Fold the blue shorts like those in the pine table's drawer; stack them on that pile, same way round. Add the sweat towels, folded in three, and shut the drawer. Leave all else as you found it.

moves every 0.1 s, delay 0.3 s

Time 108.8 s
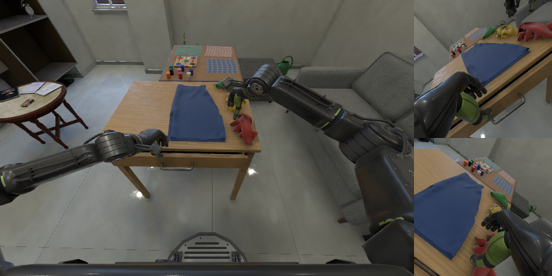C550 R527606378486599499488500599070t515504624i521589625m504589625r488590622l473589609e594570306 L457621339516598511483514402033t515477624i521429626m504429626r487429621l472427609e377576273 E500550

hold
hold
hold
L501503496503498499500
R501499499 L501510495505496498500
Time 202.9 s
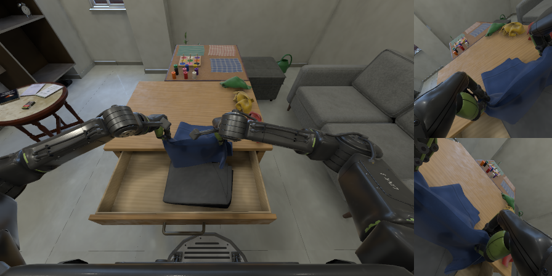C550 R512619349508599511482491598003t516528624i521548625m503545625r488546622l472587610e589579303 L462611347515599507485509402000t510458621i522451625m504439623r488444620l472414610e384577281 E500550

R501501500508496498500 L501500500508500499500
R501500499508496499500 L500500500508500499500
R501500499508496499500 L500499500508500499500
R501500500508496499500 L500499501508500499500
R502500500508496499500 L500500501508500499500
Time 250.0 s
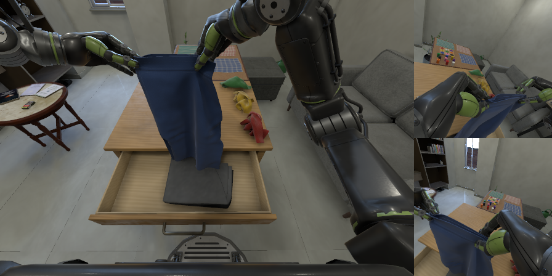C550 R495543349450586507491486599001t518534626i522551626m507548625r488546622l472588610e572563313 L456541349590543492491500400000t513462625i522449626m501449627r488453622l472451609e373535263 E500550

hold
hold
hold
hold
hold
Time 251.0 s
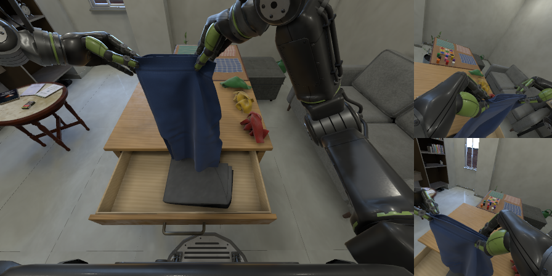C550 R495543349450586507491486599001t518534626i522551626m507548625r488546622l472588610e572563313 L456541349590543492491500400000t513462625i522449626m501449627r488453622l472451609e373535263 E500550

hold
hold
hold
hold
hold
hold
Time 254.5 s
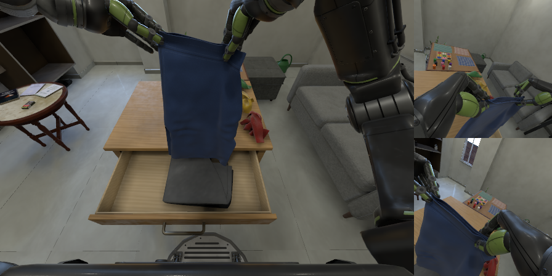C550 R512538350472595516487479597000t518534626i522551626m507549626r488546622l472588610e585548309 L474529350585553493491500400000t513462625i522449626m501449627r488453622l472451609e382519271 E500550

hold
hold
hold
hold
hold
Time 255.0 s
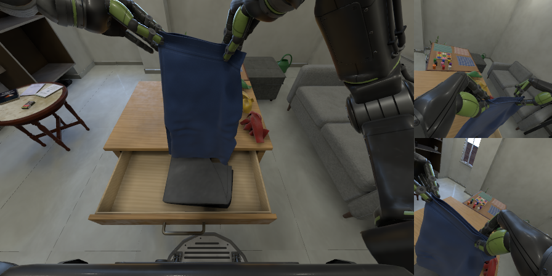C550 R512538350472595517487479597000t518534626i522551626m507549626r488546622l472588610e585548309 L474529350585553493491500400000t513462625i522449626m501449627r488453622l472451609e382519271 E500550

hold
hold
hold
hold
hold
hold
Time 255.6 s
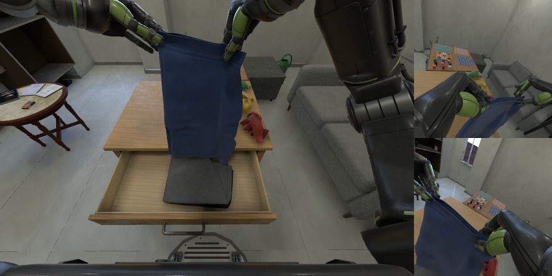C550 R512538350472595517487479597000t518534626i522551626m507549626r488546622l472588610e585548309 L474529350585553493491500400000t513462625i522449626m501449627r488453622l472451609e382519271 E500550

hold
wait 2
R506501503 L504498502
R510502506 L508499505500500500500
R514505508501500499500 L512501507e509492509
R516507508 L514504507
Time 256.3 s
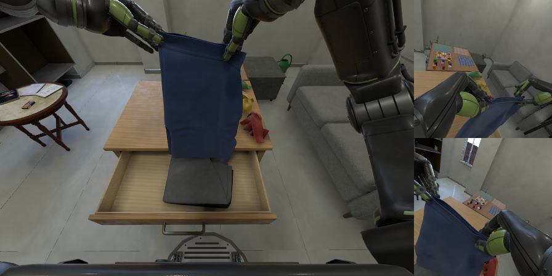C550 R512538350473595517487479597000t518534626i522551626m507549626r488546622l472588610e586548309 L475529350585553493491501400000t513462625i522449626m501449627r488453622l472451609e383518272 E500550

R513508505 L511505504
R508510501500501500500 L506508501
R504512495499503499500 L502510497500501500500
R501514490497504499500 L500512495500503500500
R500514488497504499500 L499512494500503500500
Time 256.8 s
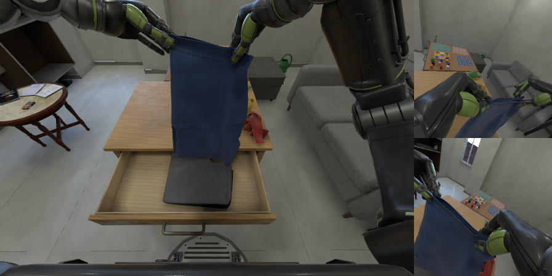C550 R518542353473595517487479597000t518534626i522551626m507549626r488546622l472588610e590552307 L480533353585553492491500400000t513462625i522449626m501449627r488453622l472451609e386516276 E500550

R501514488497504500500 L499511493500503500500
R501513488497504500500e506500497 L499511492500505500500
R501512487497504500500e510493495 L499510492500506500500
R500512487498505500500e509491496 L498510492500506500500
R500512486498505499500e507491496 L498510491500506500500
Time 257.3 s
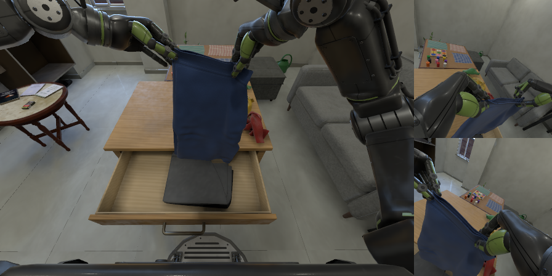C550 R518549347475596514493484598000t518534626i522551626m507549626r488546622l472588610e591554306 L480539351584553487484500401000t513462625i522449626m501449627r488453622l472451609e384521277 E500550

R499511486498505499500e508490496 L498509491500507500500
R499511486497505500500e506488496 L498508491501507500500
R499512486497505500500e503493498 L497509490501507500500
R499511486498504500500e502493498 L497509490500506499500
R498511486498504500500e502492498 L497508490500506499500
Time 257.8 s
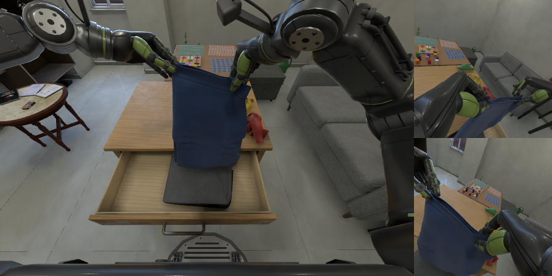C550 R517555340477596512501487599000t518534626i522551626m507549626r488546622l472588610e595548304 L480545346581553477473500404000t513462625i522449626m501449627r488453622l472451609e382528278 E500550

R498511486497504500500e503488497 L497508489500505500500
R498511486497503499500e502489498 L496509489500504500500
R498510487497502499500e499494500 L496509489500503500500
R498510488497501500500e498500501 L496509489500502500500
R498510488497500500500e498502501 L496509489
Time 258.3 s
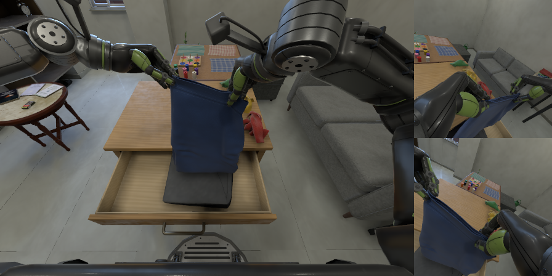C550 R515561333477597510507491599000t518534626i522551626m507549626r488546622l472588610e596543303 L478550341579553469463500407000t513462625i522449626m501449627r488453622l472451609e380533277 E500550

R497510489497500500500e499497500 L495509488
R496510489496500500500e499492499 L494509487
R495509489496499499500e497495501 L492508487500499500500
R494509489496499499500e495499503 L492509487500498500500
R494509490495499499500 L492509487m504513493
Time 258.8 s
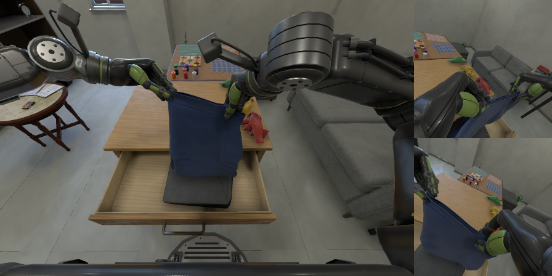C550 R513566327478597505508497600000t518534626i522551626m507549626r488546622l472588610e596541303 L476556335578553467462500408000t513462625i522449626m501449627r488453622l472451609e376536273 E500550

R494509490495498499500 L491508487500498500500
R494509490496498499500 L491509487500498500500
R494509490496498499500 L492509487
R494509491496499499500 L492509487500498500500
R495510492497499499500 L492510487
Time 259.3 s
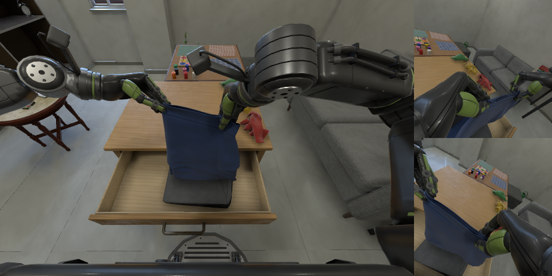C550 R509570322479598497505504600000t518534626i522551626m507549626r488546622l472588610e592541305 L472562329579553470465500406000t513462625i522449626m501449627r488453622l472451609e372540265 E500550

R495510492497498499500 L492510488500498500500
R494510492497498499500 L492510489500498500500
R494510492497498499500 L493510489500498500500
R494510492497498499500 L492510489500498500500
R495510492497498499500 L492510489500498500500
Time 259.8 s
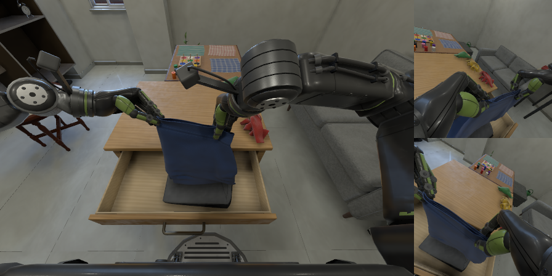C550 R505575318481598490501510599000t518534626i522551626m507549626r488546622l472588610e589543308 L468568323580553473468500405000t513462625i522449626m501449627r488453622l472451609e369544257 E500550

R494510493498498499500 L493511488501498500500
R494510493498498499500 L493511489500498500500
R495510492497498498500 L493511489500498500500
R495510492497497498500 L493511488500498500500
R495510492498497499500 L494511488500498500500
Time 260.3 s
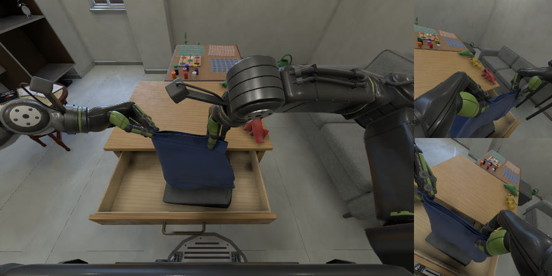C550 R502580314484598485498514599000t518534626i522551626m507548626r488546622l472588610e585545310 L464574318582553476472500404000t513462625i522449626m501449627r488453622l472451609e367549249 E500550

R495510492498498499500 L494510488500498501500
R496510492497498499500 L494510488500498501500
R496510492497498499500 L494511488500498500500
R496510492497498499500 L495511488501498500500
R496509492498498499500 L495510489
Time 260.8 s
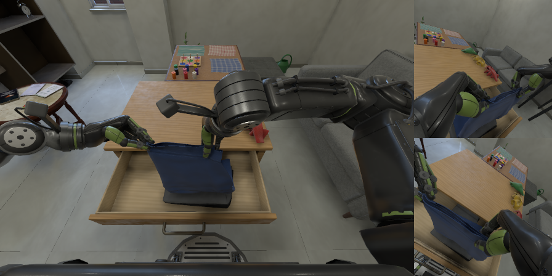C550 R499586310487597480493519598000t518534626i522551626m507548625r488546622l472588610e581548311 L460581312582553479476500403000t513462625i522449626m501449627r488453622l472451609e366553240 E500550

R497508493498499499500 L496508491500499500500
R498507494499499499500 L497505493
R499505496499499499500 L498504494500499500500
hold
hold
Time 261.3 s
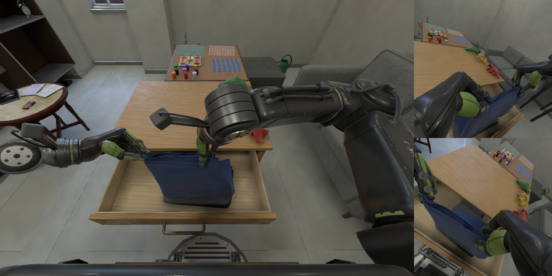C550 R496590307490597476491523597000t518534626i522551626m507548625r488546622l472588610e578550313 L458586308583553481478500402000t513462625i522449626m501449627r488453622l472451609e366555233 E500550

hold
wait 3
R501501498 L500499498
R500504495499500500500 L499502495500501500500
R498508493498499500500 L498505491499502501500
R496512491498499499500 L496508488498503501500e502507490
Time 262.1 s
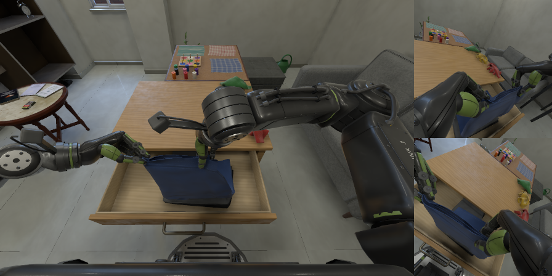C550 R496590306490597476490523597000t518534626i522551626m507548625r488546622l472588610e577550313 L457587307583553482478500402000t513462624i522449626m501449627r488453622l472451609e366556232 E500550

R495514491497499499500 L496511487498504501500
R496514493498499499500 L497512490498503501500
R497514496 L498512494497502501500
R499512502499500500500 L499510501497500501500
R500510509 L499509508497499502500
